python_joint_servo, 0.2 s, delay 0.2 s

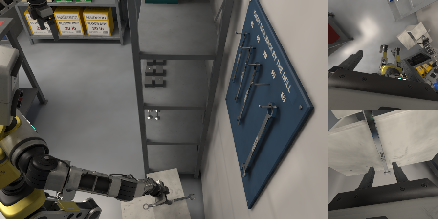R joints 56 40 -121 58 -147 27 109, 475 -413 558, 41 -26 -88, 53 85 -1, 51. L joints 165 19 -143 61 -27 115 -158, 376 222 1329, 0 0 -100, 0 -100 0, 110. Torso joints 373. Camera 32 -829 1919, 48 48 -73, 72 -70 0
right.servo_j([0.981, 0.701, -2.117, 1.009, -2.557, 0.480, 1.899])
right.gripper.move(0.051)
left.servo_j([2.884, 0.335, -2.498, 1.070, -0.467, 2.011, -2.757])
left.gripper.move(0.110)
torso.move(0.373)

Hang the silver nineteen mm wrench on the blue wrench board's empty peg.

right.servo_j([0.855, 0.494, -2.163, 0.567, -2.223, 0.279, 1.646])
